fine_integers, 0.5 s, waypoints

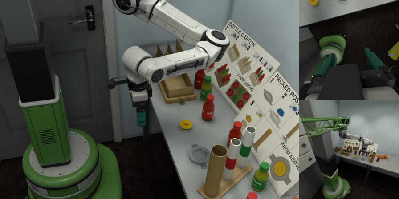R 287 -377 291, 0 0 -100, 0 -100 0, 94. Base. Camera 136 -1266 1148, 16 73 -66, 98 -20 1
28667,-37689,29101,-31416,1,7,9400,0,0,0

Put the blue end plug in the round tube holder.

39956,-24678,23425,-31352,1973,17,7000,-12,-4,-1
